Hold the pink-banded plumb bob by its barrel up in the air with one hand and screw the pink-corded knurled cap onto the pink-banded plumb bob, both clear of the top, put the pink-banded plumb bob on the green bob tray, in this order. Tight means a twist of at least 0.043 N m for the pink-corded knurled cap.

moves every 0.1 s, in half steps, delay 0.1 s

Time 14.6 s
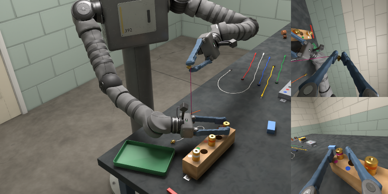C532 R563678472600509499499500400041e450663541 L532624489444514418461408511012e618634607

R515502501500500500497
R513500498
R513502498
R509504499
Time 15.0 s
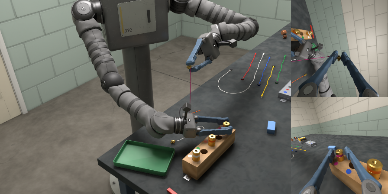C532 R566679472600509499499500400038e453662540 L532624489444514418461408511012e618634607

hold
R502506501
R500506500
R500508500
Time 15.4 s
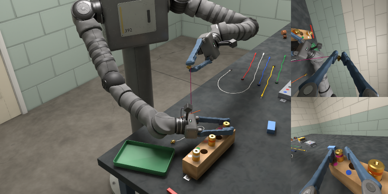C532 R567679472600509499499500400038e454661540 L532624489444514418461408511012e618634607

R500506500
R500506500
R500508500
hold
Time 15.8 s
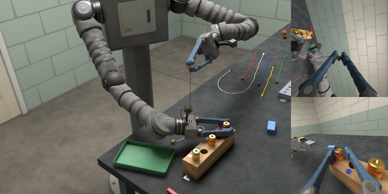C532 R567680472600508499499500400038e454661540 L532624489444514418461408511012e618634607

R500500500
hold
hold
hold
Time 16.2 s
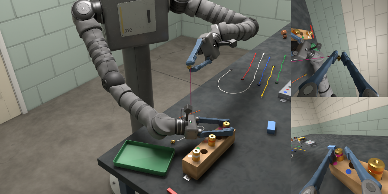C532 R567680472600509499499500400038e454661540 L532624489444514418461408511012e618634607

hold
hold
R500500500500500500462
hold
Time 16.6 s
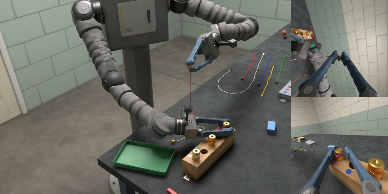C532 R567680472600509499499500400038e454661540 L532624489444514418461408511012e618634607

hold
hold
hold
hold
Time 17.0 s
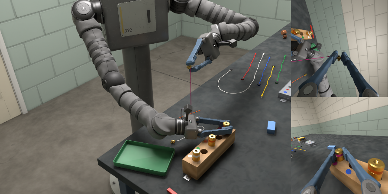C532 R567680472600509499499500400017e454661540 L532624489444514418461408511012e618634607

hold
hold
hold
R500492500
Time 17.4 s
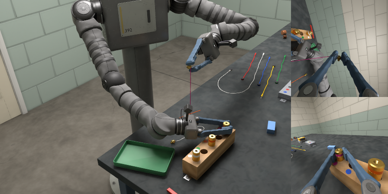C532 R567680472600509499499500400017e454661540 L532624489444514418461408511012e618634607

R500480500
R500460500
R500442500
R499420502 L500496500496500499500
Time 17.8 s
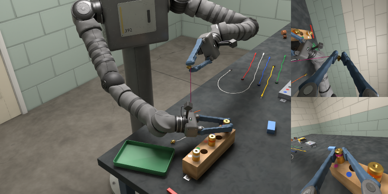C532 R567676472600509499499500400017e453661540 L532624489444514418461408511012e618634607

R492404504499498504500 L499490502490500499500
R475392513498496514500 L500472506469500498500
R452390524498496525500e430490464 L501452509451498497500
R429396538498498531500e412488461 L503440511441498495500
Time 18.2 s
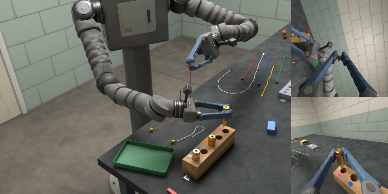C532 R564660473599514499499499400017e448661537 L532621489444507417460410520012e618636608

R413402547498500533500e406482459 L502438513441496495500e460582521
R402410550498502533500 L504440514444494497500e453584514
R397414553498504533500 L505444512448494498500e451580509
R394418554498508533500 L505448510450492498500
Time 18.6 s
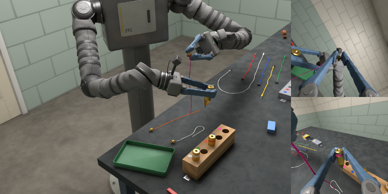C532 R550643480594533497498498400017e432659531 L533611491445481419457423547012e613647611

R396418555499512535500 L503452509450492498500
R399416553498518539500 L501458511448490500500
R406414549498522544500 L496464511445488501500
R428418540497524541500 L491480510451488501500e452546485
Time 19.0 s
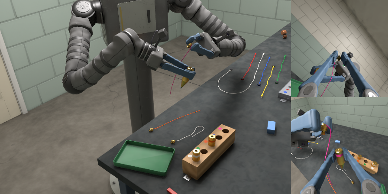C532 R532629490585552489490495401017e417649523 L533603493449457425453441566012e606657611

R455428529499522535500 L482496509460490502500e456540486
R478452516499514523500 L479514506476494503500e467530491
R492474506 L478524503
L480522502
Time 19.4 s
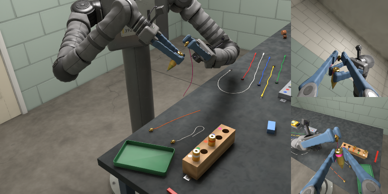C532 R525618495572566479480491402017e413629514 L530602495453441434450456574012e598664609

L487516500
L493510502
hold
hold
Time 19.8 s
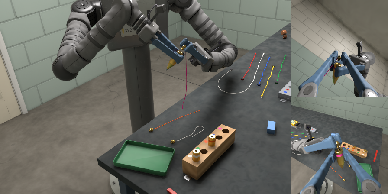C532 R524618495571567479480491402017e413628513 L528605495453441434450456575012e596666609

hold
hold
hold
hold
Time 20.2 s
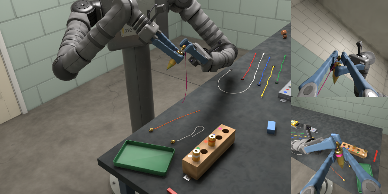C532 R524618495571567479480491402017e414628513 L528605495453441434450456575012e596666609

hold
hold
hold
hold
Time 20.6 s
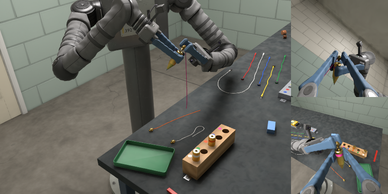C532 R524618495571567479480491402017e414628513 L528605495453441434450456575012e596666609

hold
hold
hold
hold
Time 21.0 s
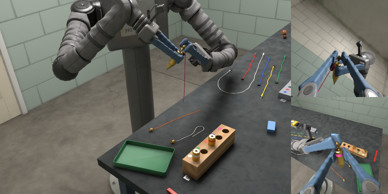C532 R524618495571567479480491402017e414628513 L528605495453441434450456575012e596666609

hold
hold
hold
L498504499
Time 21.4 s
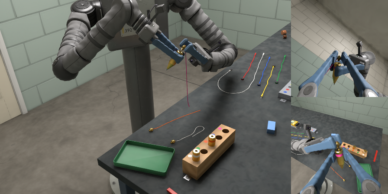C532 R524618495571567479480491402017e414628513 L528605495453441434450456575012e596666609

L496508499
L496510499
L496508499
hold
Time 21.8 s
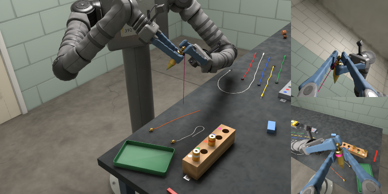C532 R524618495571567479480491402017e414628513 L528606495453441434450456575012e595667609

L496504501
L496504501
R499498502502500501500 L496504501498500499500
R499498502504496501500 L498502499496504501500
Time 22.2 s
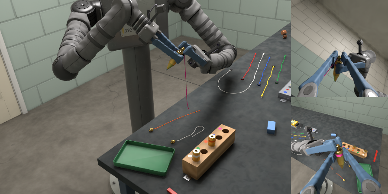C532 R524618495571567479480491402017e413628513 L527607495453441434450456575012e595667609

R501498503508490501500 L498500499492510499500
R501500504517480499500 L498500499485520501500
R502500507524470497500e515506501 L500500500479526501500
R501498509528464497500e519504500 L500500500474532502500
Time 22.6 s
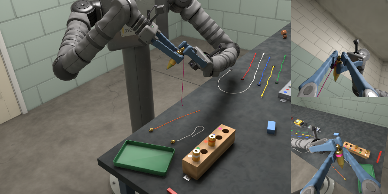C532 R524618495573568489487497401017e414627513 L527607495449437441456460581012e598664607

R501498509528464497500 L500500500472534501500
R499496508528464497500 L498500499473534500500
R498496508528464497500 L498500499473534500500
R498496508530462497500 L498500499472534501500
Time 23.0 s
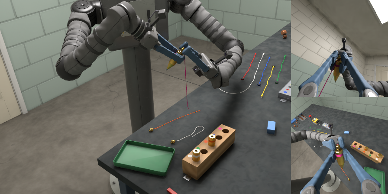C532 R525618496573566516509515401017e417628513 L527607495441428463474474593012e599656597

R498496508530462499500 L500500500472536501500
R498496508528464499500 L500500500472534501500
R498496508528464499500 L500500500472534501500
R498498508528464497500 L497500501472534501500
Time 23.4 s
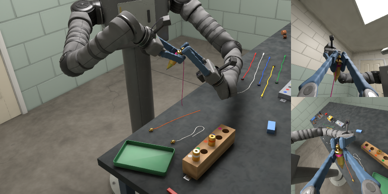C532 R524618498567560543530531410017e422623512 L527607495436424489495490599012e593653584

R498498506528464497500 L498500499472534503500
R496498505528466499500 L498498499474532502500
R496496505523470499500 L498498499476528503500
R497496503517478499500 L498498499480522502500
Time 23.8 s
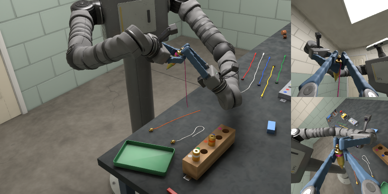C532 R524617499557549567550545425017e430616511 L527607495438423514515506599012e581649570

R499498502510486501500 L498498499487514502500
R499500502506492502500 L502494501
R502500501 L504490499
L506490500498500499500
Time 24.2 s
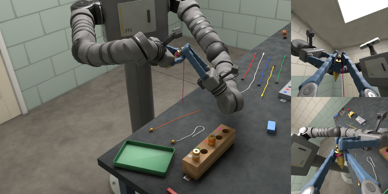C532 R523616499550544575556549433017e436610511 L527607495440424525523513596011e571645562

L504492499
hold
hold
hold
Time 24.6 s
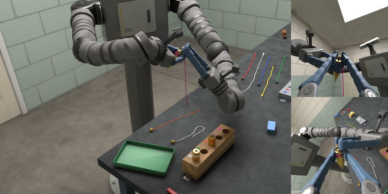C532 R524616499550543575556549434017e437609511 L527607495439425525524513596011e572644562

hold
hold
hold
hold
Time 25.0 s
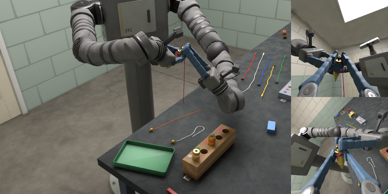C532 R524616499550544575556549434017e437609511 L527607495439425525524513596011e572644562

hold
hold
hold
hold
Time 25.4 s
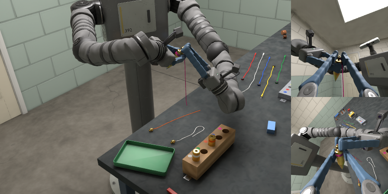C532 R524616499550544575556549434017e437609511 L527607495439425525524513596011e572644562

hold
hold
hold
hold
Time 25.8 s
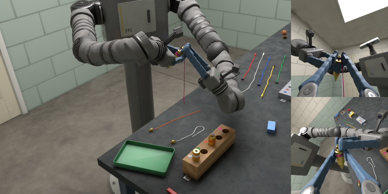C532 R524616499550544575556549434017e437609511 L527607495439425525524513596011e572644562

L500500500500500500500
hold
hold
hold
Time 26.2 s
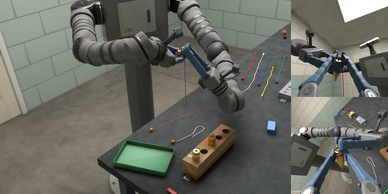C532 R524616499550544575556549434017e437609511 L527607495439425525524513596011e572644562

hold
L500496500500500500513
hold
hold
